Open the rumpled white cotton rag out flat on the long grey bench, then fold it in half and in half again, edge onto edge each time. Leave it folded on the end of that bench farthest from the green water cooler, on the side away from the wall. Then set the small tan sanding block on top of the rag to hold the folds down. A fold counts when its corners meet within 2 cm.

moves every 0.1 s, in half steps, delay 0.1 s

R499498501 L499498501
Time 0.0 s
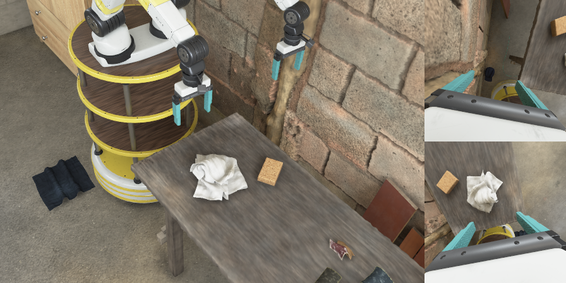C546 R497776540500600500418500442110e441677601 L589795626500600500418500443110e529679672

L497500494499502499500
L494506481496506498497
L489512461492512500500
L486520442489518500496
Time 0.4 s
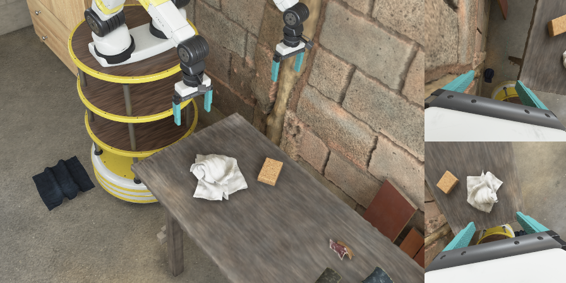C546 R497776540500600500418500442110e441677601 L588796621500600497415498447110e530680671

L483526423484524498500
L479532407482530498500
L479532402480532497500
L478534400480532497500
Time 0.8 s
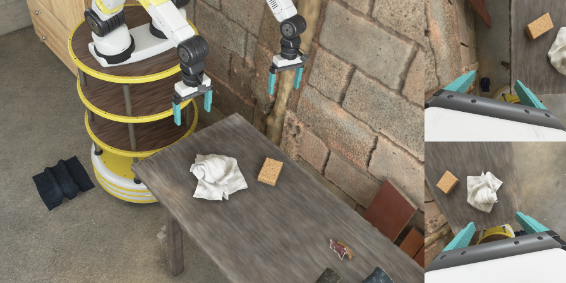C546 R497776540500600500418500442110e441677601 L584804599499599483405494469106e535686666

L478532400479532498500
L478534400479530498496
L478534400479530498500
L478534400479532498495
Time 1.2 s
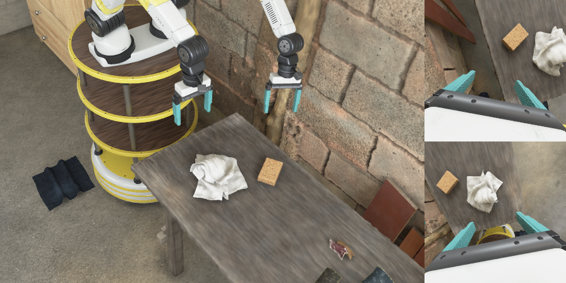C546 R497776540500600500418500442110e441677601 L580811579495595471401492491106e541696660

L481534400479532498500
L478534400479532498500
L478532400477532496500
L478532400479530495500
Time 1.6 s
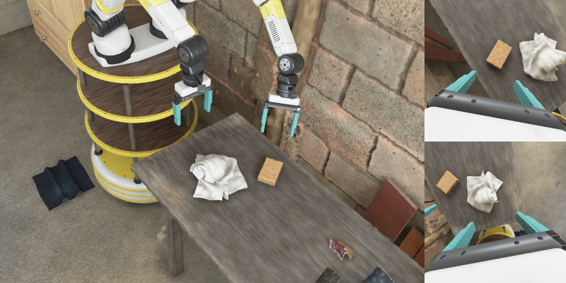C546 R497776540500600500418500442110e441677601 L575819557488590458402494517101e548713653

L480536409482528498500
L482542419483526499500
L488546440486518497500
L490544463490512498500
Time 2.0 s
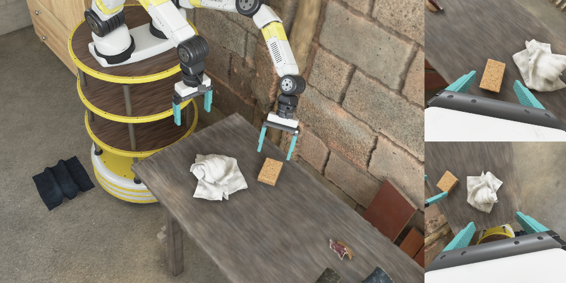C546 R497776540500600500418500442110e440677601 L572828539480585451406499535101e549732644

L494534481
L497526494
L497514500499500499500
hold
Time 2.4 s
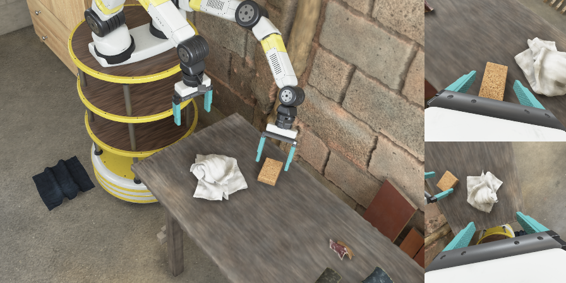C546 R497776540500600500418500442110e440677601 L571835536479584450407500538101e549739642

hold
hold
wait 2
L497496503
L497494503
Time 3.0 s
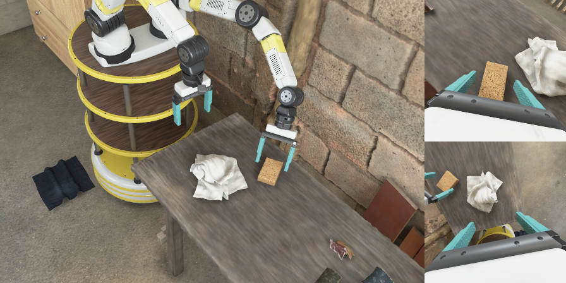C546 R497776540500600500418500442110e440677601 L571835537479584450407500538101e549739642

hold
hold
L499500501
L499508501
L497516500
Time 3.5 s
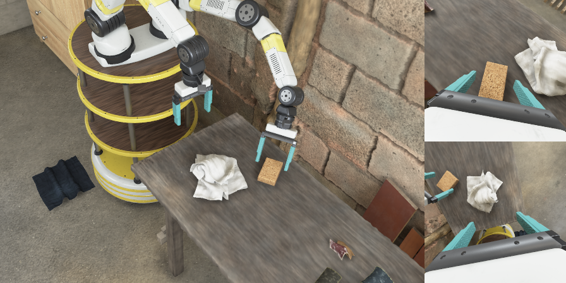C546 R497776540500600500418500442110e441677601 L571835537479584450407500538101e550739642

L497526497
L496534496
L496528498
L497514500
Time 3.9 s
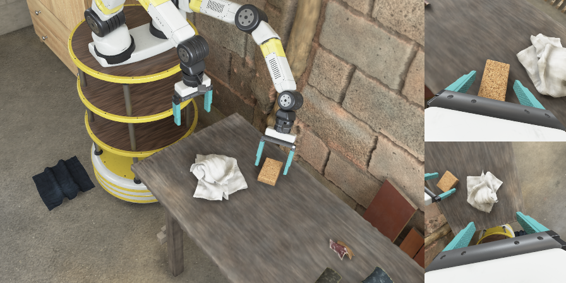C546 R497776540500600500418500442110e440677601 L571842536479584450407500538101e549744641

L499504501
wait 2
L497498503500500500460
L497498503500500500460
L499498501500500500460
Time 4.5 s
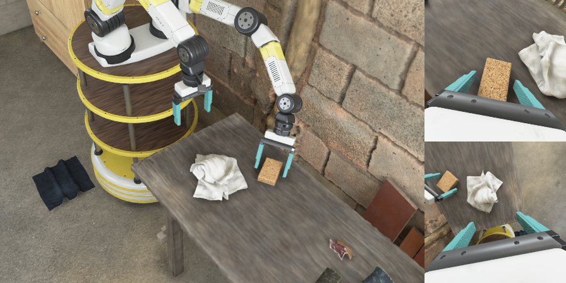C546 R497776540500600500418500442110e440677601 L571843536479584450407500538101e549745641

hold
L499498501500500500460
L499498501500500500478
hold
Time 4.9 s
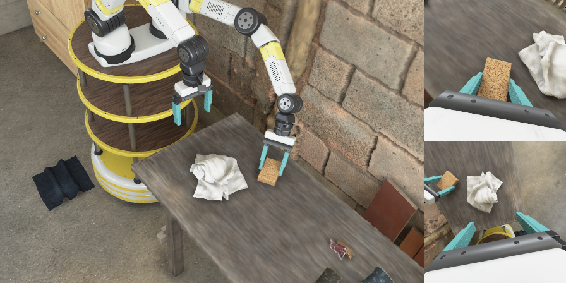C546 R497776540500600500418500442110e440677601 L571843536479584450407500538067e549745640

hold
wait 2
R497508497500500500489 L499492499
R497518491500500500478 L502486496
R499534482 L506478489500498500500
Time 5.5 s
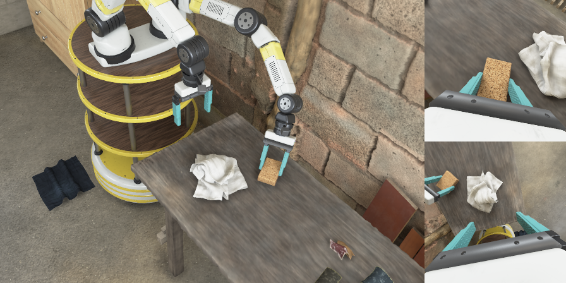C546 R497777539500600500418500442110e441678600 L571842535479584450407500538066e549745640

R501548475500502497467 L511474482500494500500
R501562466 L512476478499486499500
R503570462501500499488 L514482476499478499500
R504574461501500499500 L516490476500472500500
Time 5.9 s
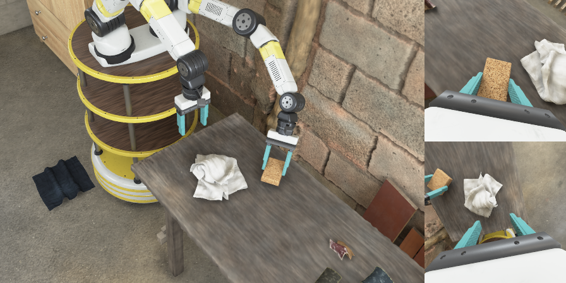C546 R498791532501600501418501443065e445686593 L574837530485584448404500528066e546744637

R500574459499502499489 L516496476500466500500
R501572460499502499500 L514498476499464499500
R503572459500502497489 L514500476499464499500
R503574459 L514502476500464500500
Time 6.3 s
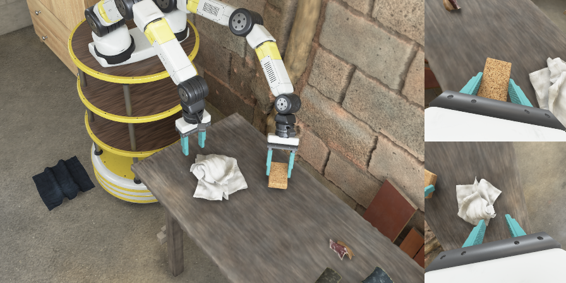C546 R498806524501600502417502444044e449699584 L578837525497584445400500506066e542741632

R501574458500502497489 L514500476500464500500
R504574461 L514502476501466499500
R501574460 L513504479501468499500
R503568465499502499500 L509508486500476500500
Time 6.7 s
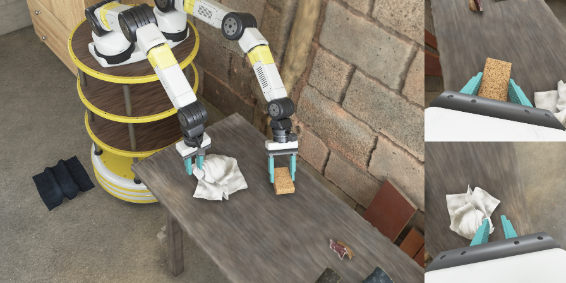C546 R500825513503600503417504445032e452715575 L582838519513584448403500476066e533742624

R501558469 L505510490499482499500
R501542477 L502512496499490499500
R500526486 L500514500
R500512494 L500510503
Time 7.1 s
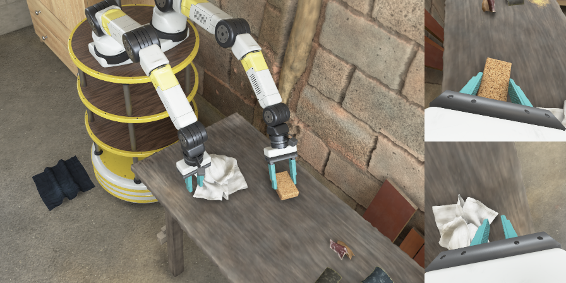C546 R500835508503600502416504446032e453727572 L583841517518584448405500468066e531745622

L499506501
R499498501
hold
hold
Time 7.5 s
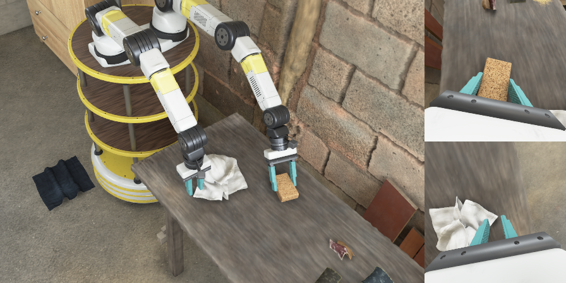C546 R500836507503600502416504446032e453728571 L583843517518584448405500468066e530747621

hold
R499498501501500499500
L498498504
L497498506
hold
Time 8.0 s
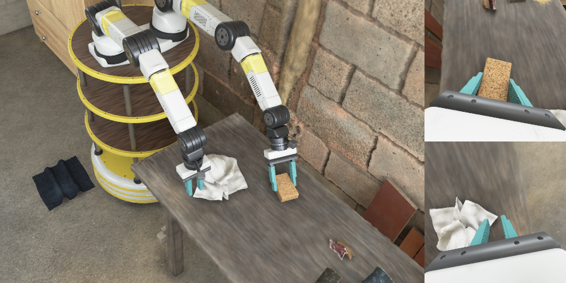C546 R500836507504600503416505446032e453728571 L583843517517584448405500468066e531746622

hold
hold
L500498503500500500524
hold
hold
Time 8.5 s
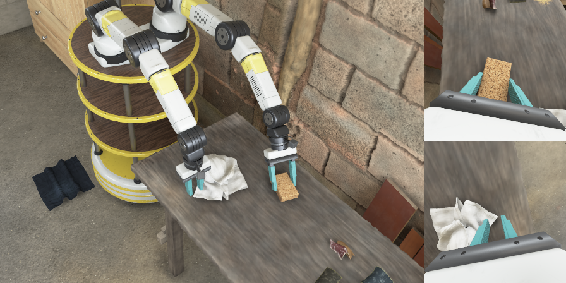C546 R500836507504600503416505446032e453728571 L583843517517584448405500468066e531747622

L497498503
hold
hold
hold
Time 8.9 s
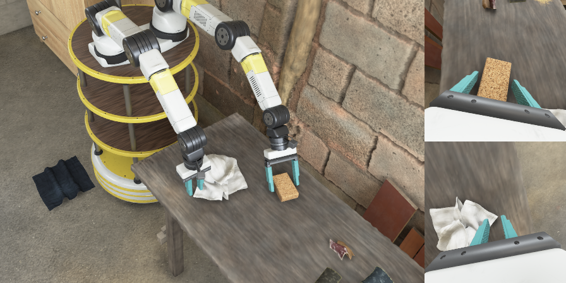C546 R500836507504600503416505446032e453728571 L583843517517584448405500468090e531746622

hold
R500504503 L497488506
R500512503500498500500 L497476508
R499522501500496500500 L497458511
R499530501500496500500 L494444514
R500530503497496500500 L492438515
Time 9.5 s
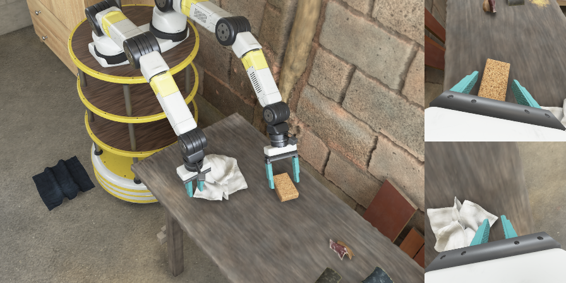C546 R500840507504600503417505444032e454732570 L582836519518584448405500468090e531737623

R498524504 L495442515
R499516501 L495458513
R499510501500500500500 L497476508
L497490503
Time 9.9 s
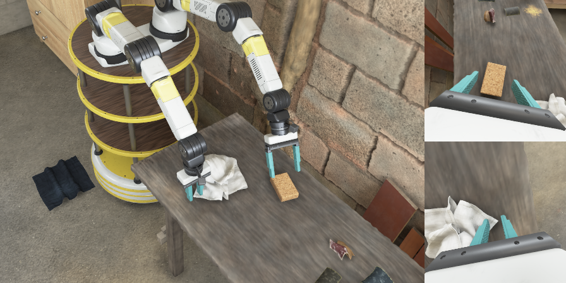C546 R500845507504600502418504443032e454735570 L581826521518584448405500468090e531728626

hold
hold
hold
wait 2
R497496503
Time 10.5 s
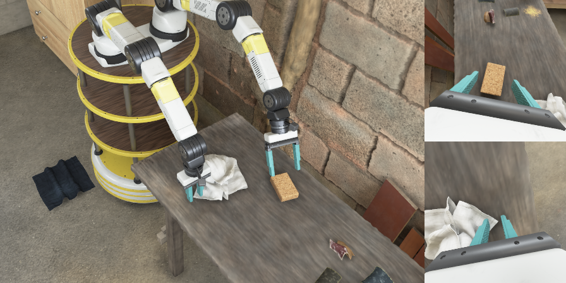C546 R500845507503600502418504443032e454735570 L581825521517584448405500468090e531728626

hold
hold
R498498504
hold
hold
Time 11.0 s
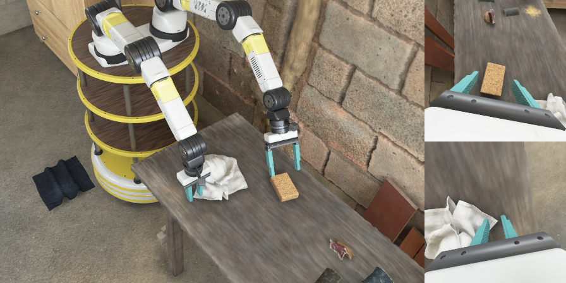C546 R500845507503600502418504443032e454734570 L581825521517584448405500468090e531728626

R499502501
R499506501
R500508503
R500508503
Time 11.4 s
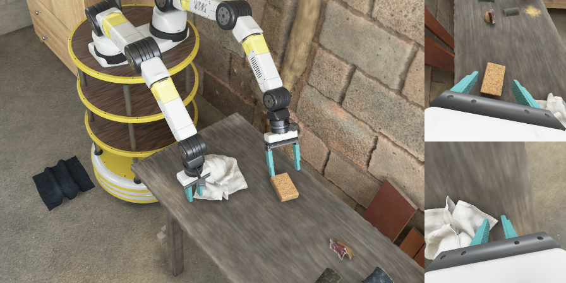C546 R500846507503600502418504443032e454735570 L581825521517584448405500468090e531728626

L500498503
R500506503
hold
hold
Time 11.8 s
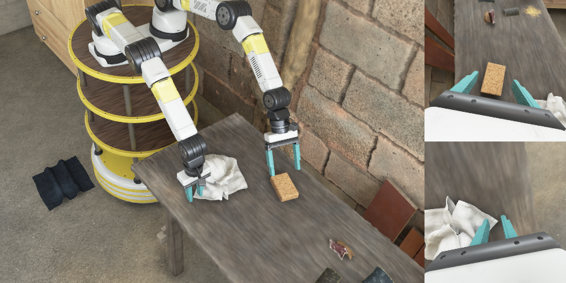C546 R500846507503600502418504443032e454735570 L581825521517584448405500468090e531728626

hold
R500504503501500499468
hold
hold
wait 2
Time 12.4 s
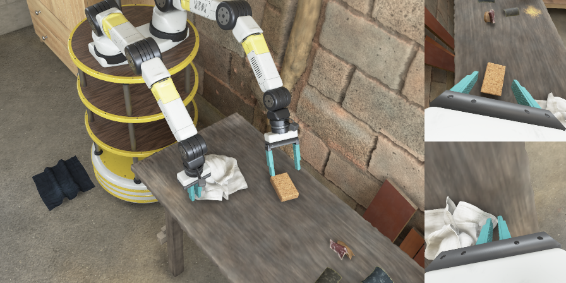C546 R500846507504600503418504443002e454735570 L581825521517584448405500468090e531728626

hold
R496506504
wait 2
R494496505 L493494507
R494482508 L485488514
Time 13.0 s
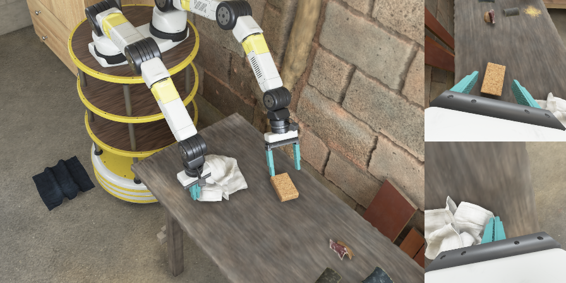C546 R500845507504600503418505443002e454734570 L581825522517584448405500468090e531727626

R498458510 L478478523
R500436514 L469470534
R499420517 L462464541
R498412518 L455460545500498500497
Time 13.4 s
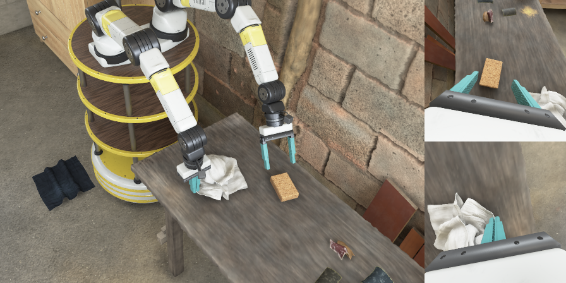C546 R500833510504600502418505443002e453723573 L574819528518584448405500468090e529714630

R498408518 L453460547500500500500
R498408518 L452460545
R492406518500500500500 L450462544499508501500
R485404519 L446462542494512503500
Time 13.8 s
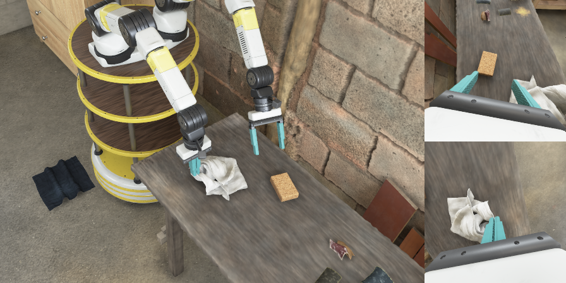C546 R499813513504600502418504443002e450708578 L564811538517583447405500470087e524698637

R478398520499500501500 L442464541491518503488
R475396520497500500500 L438464536489524502482
R472396520 L437464535486526502500
R471396519 L435464533486526502495
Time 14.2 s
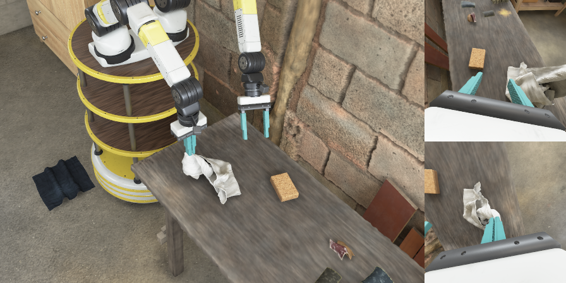C546 R494790517504600501418504443002e443693585 L551803546507578438401497486069e530690652

R470396520499500501500 L435466533486526502500
R470394520497500500500 L434466535486528502494
R471394522497500500500 L434464535486528502500
R471396519 L435462533486528502494
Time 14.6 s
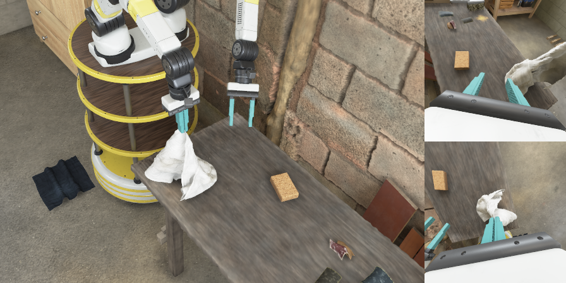C546 R488767521504600499418503443002e436681594 L536796553493572431400496506058e539689668

R471396519499500501500 L435464533486526502500
R470396520497500500500 L435466533486526502494
R470396520 L435464533487528504500
R471396519497500500500 L437464535487528504494
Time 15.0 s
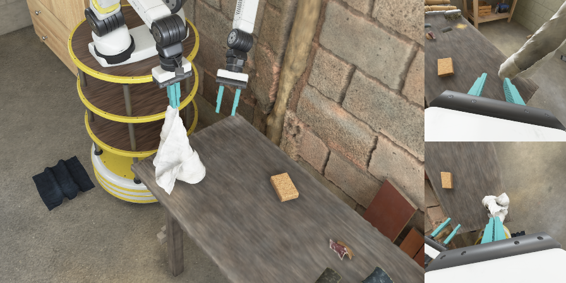C546 R482744525505600497418502443002e430673601 L522788560477564427404496526046e547693682

R471396519 L435466533486526502500
R471396519499500501500 L435466533486526502500
R473408517 L441468531487524504500
R477422516497500500500 L451472527489520502500
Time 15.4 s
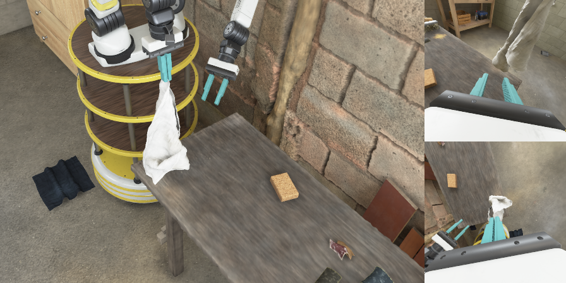C546 R476722529504600495418501443002e426669606 L509781568463556426410499544040e554701693

R483444511 L464480520493516501500
R488464508 L477488511496510501500
R494486505 L489496505
R497496503 L494498503499502501500
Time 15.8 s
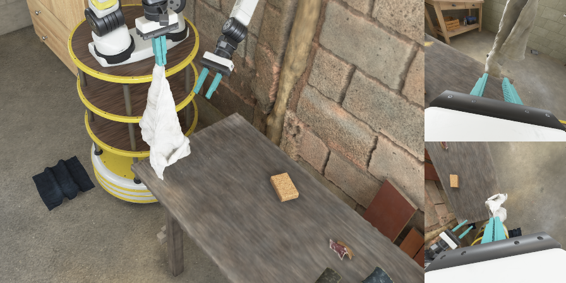C546 R474713531505600494418501443002e425668607 L503778570457553427414500551040e556705696

hold
hold
hold
hold
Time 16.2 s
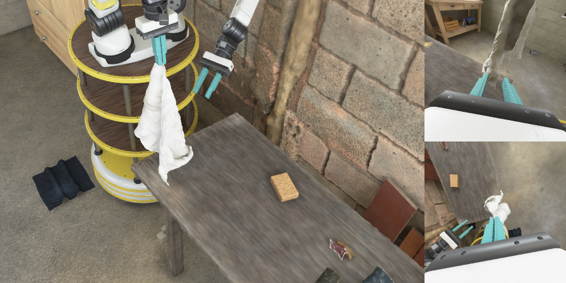C546 R473713531504600495418501443002e425668607 L503778570456553427414500552040e557706697

R499500501
hold
hold
hold
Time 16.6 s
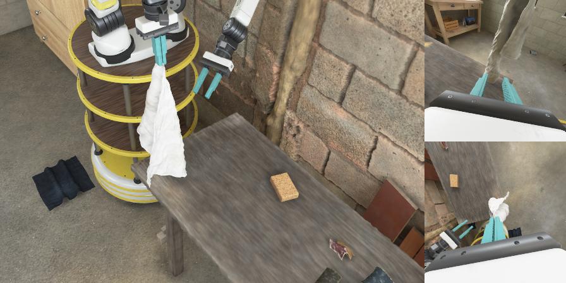C546 R474714531504600495418501443002e425668607 L503778570456553427414500552040e557706697

hold
hold
hold
hold
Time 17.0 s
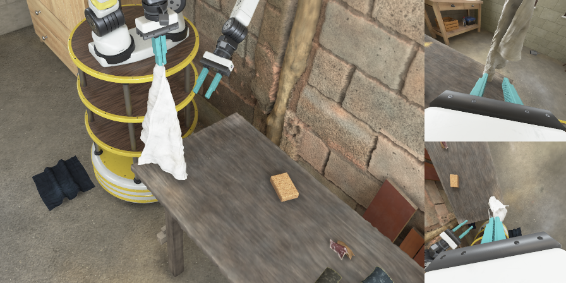C546 R474714531504600495418501443002e425668607 L503778570456553427414500552040e557706697

hold
hold
hold
hold
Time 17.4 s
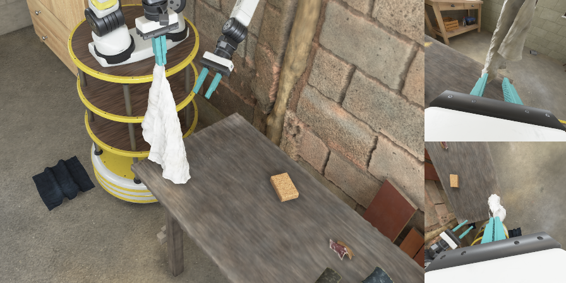C546 R474714531504600495418501443002e425668607 L503778570456553427414500552040e557706697

hold
hold
hold
hold
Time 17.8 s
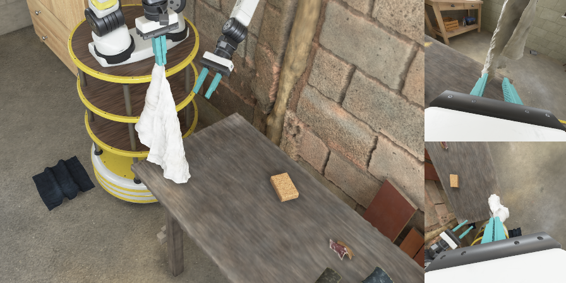C546 R474714531504600495418501443002e425668607 L503778570456553427414500552040e557706697

hold
hold
hold
hold
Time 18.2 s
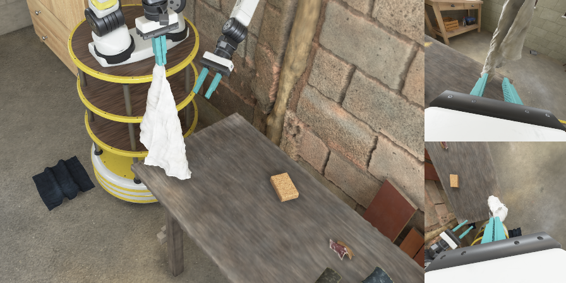C546 R474714531504600495418501443002e425668607 L503778570456553427414500552040e557706697

hold
hold
hold
hold
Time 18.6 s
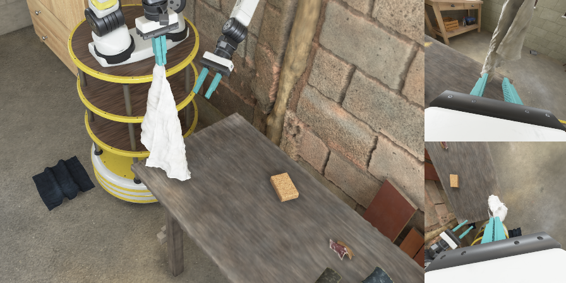C546 R474714531504600495418501443002e425668607 L503778570456553427414500552040e557706697

hold
hold
hold
hold
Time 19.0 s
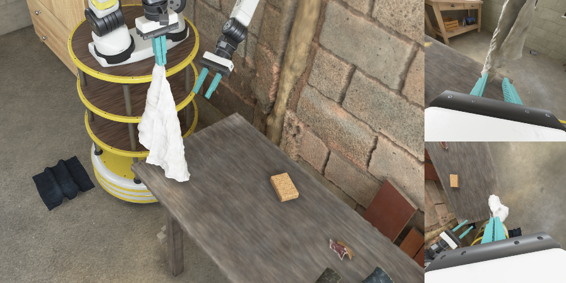C546 R474714531504600495418501443002e425668607 L503778570456553427414500552040e557706697

hold
hold
hold
hold
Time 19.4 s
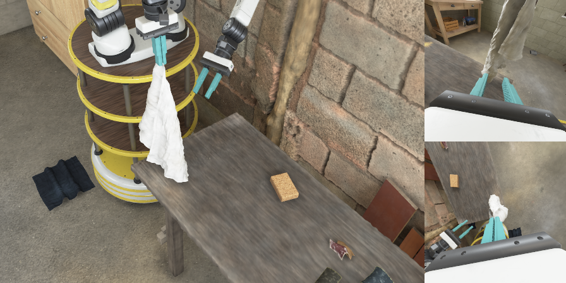C546 R474714531504600495418501443002e425668607 L503778570456553427414500552040e557706697

hold
hold
hold
hold
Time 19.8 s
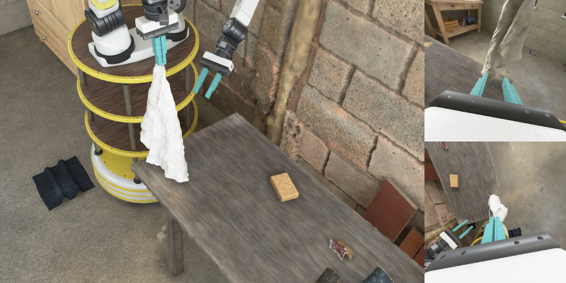C546 R474714531504600495418501443002e425668607 L503778570456553427414500552040e557706697

hold
hold
hold
hold
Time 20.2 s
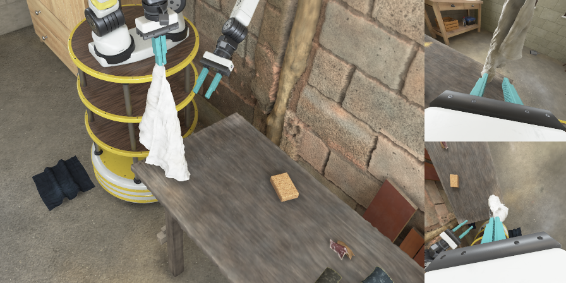C546 R474714531504600495418501443002e425668607 L503778570456553427414500552040e557706697

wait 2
R496498504500496500500 L496496498500504500500
R494498505500492500500 L492494494500510500500
R491496508499486501500 L486490488500518500500
R493494512499480501500 L484486482500526497500
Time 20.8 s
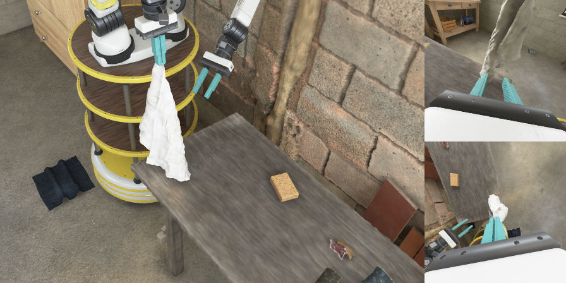C546 R473714531505600495420500439002e424668608 L502777569452553430417500556040e559710695

R491492514499474501500 L481482480500532497500
R487492515499472501500 L474480475501536499500
R487490518499470501500 L473480474501536499500
R499500501500502500500 L500500503500500500500
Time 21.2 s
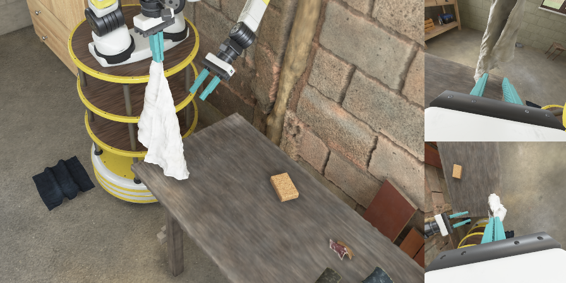C546 R471712534505600494434499425002e421666611 L498774565440554441430500571040e561717688

hold
L500500500
hold
hold
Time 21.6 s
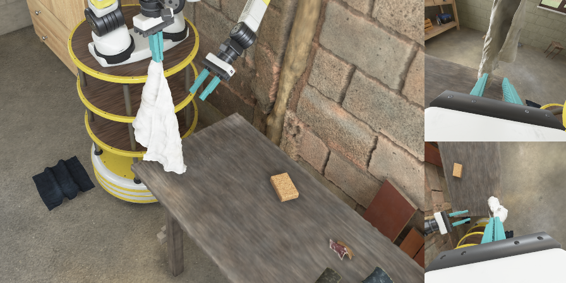C546 R471713533504600495431499427002e422666610 L499774565440554441430501571040e562717688

hold
hold
hold
hold
